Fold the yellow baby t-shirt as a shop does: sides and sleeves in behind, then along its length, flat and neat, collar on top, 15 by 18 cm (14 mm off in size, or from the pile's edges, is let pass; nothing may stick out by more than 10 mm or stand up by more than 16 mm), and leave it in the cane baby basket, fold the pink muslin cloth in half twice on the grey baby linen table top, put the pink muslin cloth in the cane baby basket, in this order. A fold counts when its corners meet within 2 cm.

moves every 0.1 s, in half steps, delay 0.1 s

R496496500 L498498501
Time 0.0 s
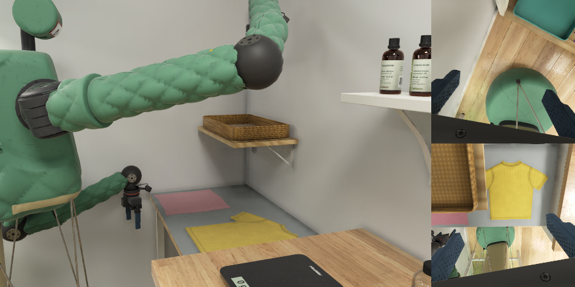C511 R537496574500600500551500414110e520496462 L410667648500600500551500414110e297656615

R496494500 L498496501
R497486502e502492508 L498486501e508490502
R497472502e502478508 L497474499e506476503
R496458500e501464506 L497462499e506462503
R494452501e502460508 L497454499e509460504
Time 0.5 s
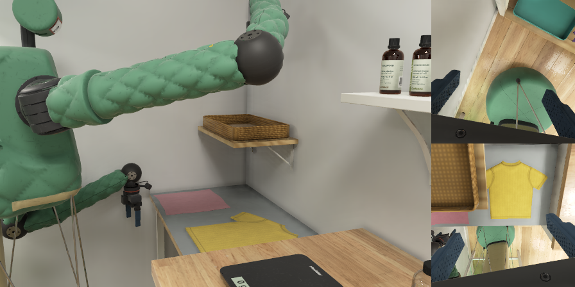C511 R537493574500600500551500414110e520493462 L410663648500600500551500414110e297654615

R496440500e501454511 L498442501e514458504
R497444502e503456510 L498446501e512458505
R497452502e502460508 L498454501e509458504
R497456502e504460507 L498456501e508458502
R496454500e503460505 L498454501e508458502
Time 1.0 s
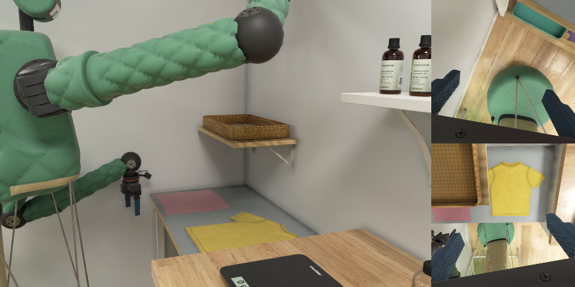C511 R537480574500600500551500414110e520482463 L410651648500600500551500414110e297643615

R496452500e503458505 L497454499e509458504
R496452500e502460508 L497454499e509460504
R496454500e502462508 L498456501e508460502
R497456502e504462507 L498458501e508458502
R497452502e502458508 L498454501e509456504
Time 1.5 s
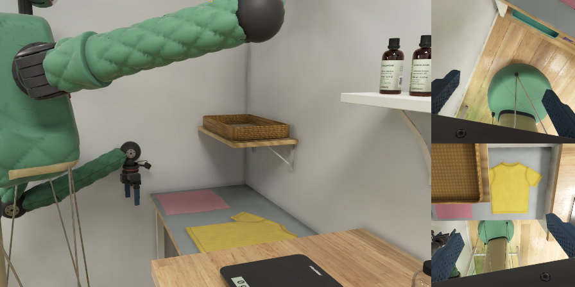C511 R537469574500600500551500414110e520470463 L410639649500600500551500414110e297632615

R496452500e502456508 L497452499e507456505
R496454500e501458506 L498454501e509458504
R496454500e502460508 L496456500e508458502
R496452500e502460508 L498454501e508458502
R494454501e504460507 L498456501e508456502
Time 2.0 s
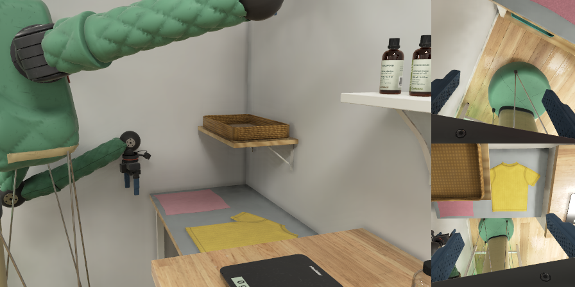C511 R537457574500600500551500414110e520459463 L410628648500600500551500414110e297620615

R495464503e503462505 L498464501e505456502
R497476502e503474505 L496478500e504468503
hold
R496494500
L498496501
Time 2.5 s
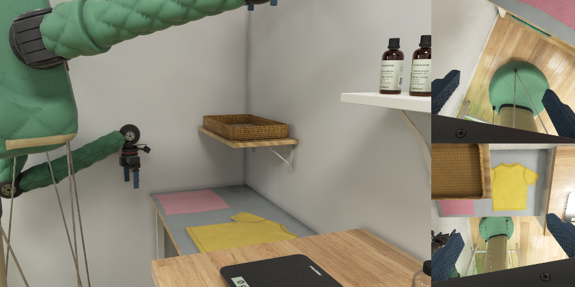C511 R537452574500600500551500414110e520451462 L410622648500600500551500414110e296611615

hold
hold
L497498499
B499494496
B498484489
B497474481
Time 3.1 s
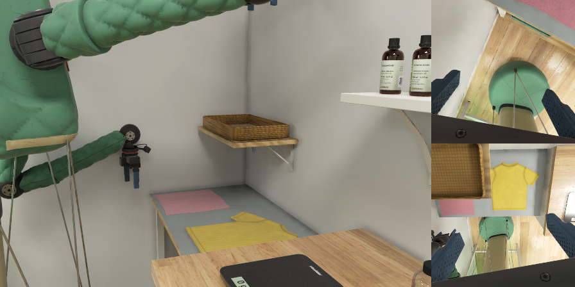C511 R537451573500600500551500414110e520451461 L410622648500600500551500414110e297611615

B496465474
B495457468
B495452466
B494449463
B494451465
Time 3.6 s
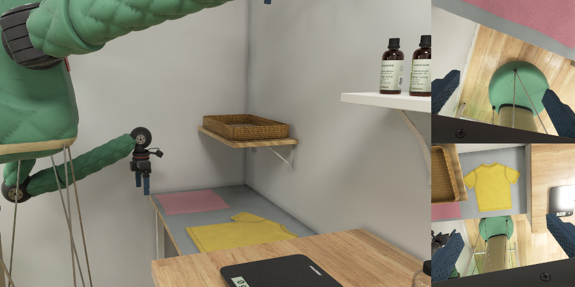C511 R547451537500600500543500410110e519451427 L428622623500600500543500410110e312611601

B494456468
B495463473
B497471478
B498482486
hold
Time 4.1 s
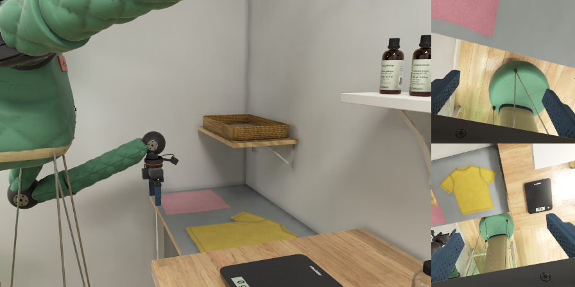C511 R554451496500600500533500406110e515450392 L444622595500600500533500406110e326611586

hold
hold
hold
hold
hold
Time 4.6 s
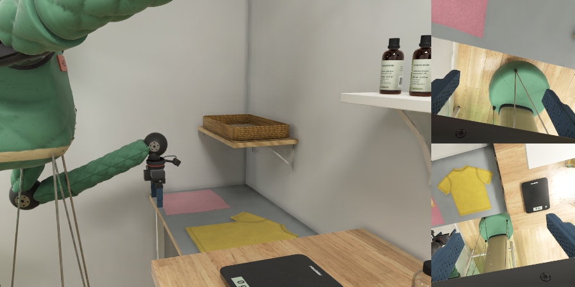C511 R554451494500600500532500405110e514451388 L445622594500600500532500405110e327611584

hold
hold
hold
hold
R494514510e499496498 L504496495e516500521
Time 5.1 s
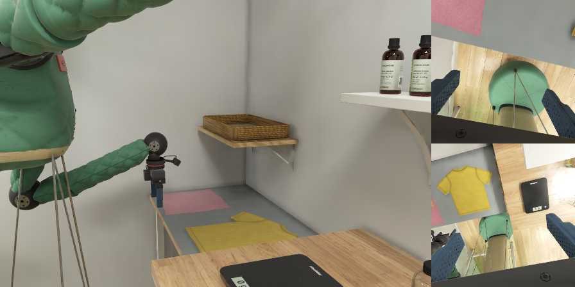C511 R554451493500600500532500405110e514451387 L445622593500600500532500405110e327611584

R491534512500500500495e494488494 L511494487500500500495e520498539
R490548515e492486493 L515494482e526498545
R490552519500500500492e493484495 L516494480500500500497e527498540
R489554522e492478498 L516494480e530498536
R488558523500500500497e497486502 L519494480499500498496e533498534
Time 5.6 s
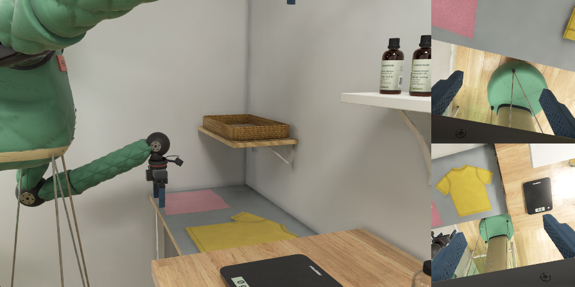C511 R553461496500600500532500405102e512447385 L448621589500600501532501405102e330611592

R489562525e506508506 L519494478e535500533
R489568525502500499496e513526511 L520494475499500498496e539498533
R489570525e516530512 L524494473e543498528
R489574525500500500496e517532513 L524494470498500501496e545498527
R489578525e518534515 L526494469e548498524
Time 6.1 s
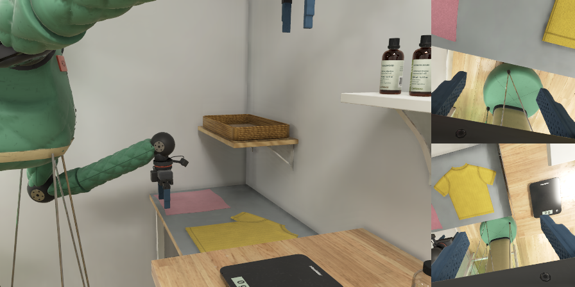C511 R551478502500600500532500405095e512449385 L454620583500600500532500405094e337610600

R487584526500500500496e516536516 L525494467500500500495e549498523
R489586525e516538516 L526496465e550500520
R489588525499500498495e516538516 L528494464499502498495e553500516
R491588521e516540516 L529496463e554500511
R492592518500500500495e515542514 L530496460497500499495e557500507
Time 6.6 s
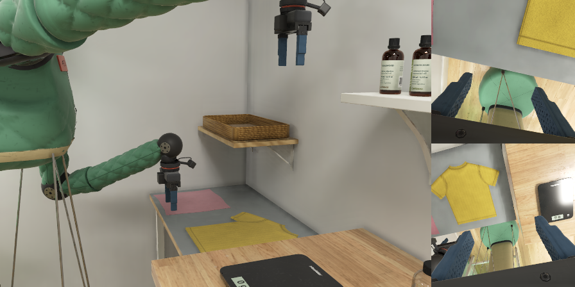C511 R549500508500600500532500405082e515457388 L462619574500600501532501405080e348609606

R493594516e514544513 L529496458e558500504
R493598513502500499494e512546514 L531496457500500500495e558500502
R498598513e513546515 L531496457e559500499
R500598512500500500493e513546518 L530498456499500498495e557500495
R502602512500500500500e515548522 L532496455e558500493
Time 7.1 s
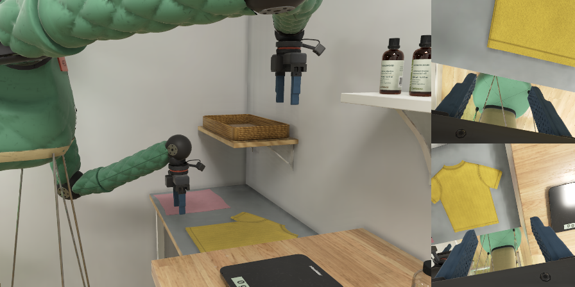C511 R549526512500600500532500405071e518467389 L470619563500600501532501405070e361609607

R505602513500500500493 L532498455500500500494e559500487
R507602512 L533498452e558500481
R507602512502500499494 L535498448497500499494e557502475
R507600512 L534502446
R509600511499500498494 L535502444499500498494
